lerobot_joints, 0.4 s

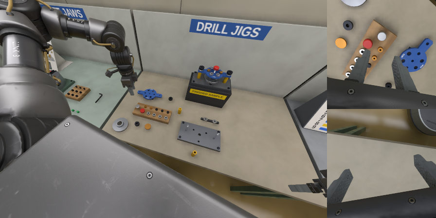R joints 113 72 -120 130 -79 0 115, 361 -441 170, 0 0 -100, -51 86 0, 110. L joints 121 55 -131 116 -70 9 86, 448 407 205, 0 0 -100, 87 50 0, 40. Torso joints 773. Base. Head 27 54. Camera 115 33 660, 52 27 -81, 45 -89 0
{"right_j1.pos": 112.7, "right_j2.pos": 71.9, "right_j3.pos": -119.9, "right_j4.pos": 129.8, "right_j5.pos": -79.4, "right_j6.pos": -0.1, "right_j7.pos": 115.2, "right_grip.pos": 100, "left_j1.pos": 121.5, "left_j2.pos": 55.4, "left_j3.pos": -131.0, "left_j4.pos": 116.3, "left_j5.pos": -69.5, "left_j6.pos": 9.4, "left_j7.pos": 86.4, "left_grip.pos": 36, "t1.pos": 773.2, "forward.pos": 0.0, "left.pos": 0.0, "turn_left.pos": 0.0, "pan.pos": 27.0, "tilt.pos": 54.0}

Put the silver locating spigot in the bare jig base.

{"right_j1.pos": 112.6, "right_j2.pos": 71.9, "right_j3.pos": -120.0, "right_j4.pos": 129.8, "right_j5.pos": -79.3, "right_j6.pos": -0.2, "right_j7.pos": 115.1, "right_grip.pos": 100, "left_j1.pos": 103.5, "left_j2.pos": 56.2, "left_j3.pos": -124.6, "left_j4.pos": 111.9, "left_j5.pos": -65.3, "left_j6.pos": -1.4, "left_j7.pos": 83.1, "left_grip.pos": 36, "t1.pos": 774.2, "forward.pos": 0.0, "left.pos": 0.0, "turn_left.pos": 0.0, "pan.pos": 27.0, "tilt.pos": 54.0}
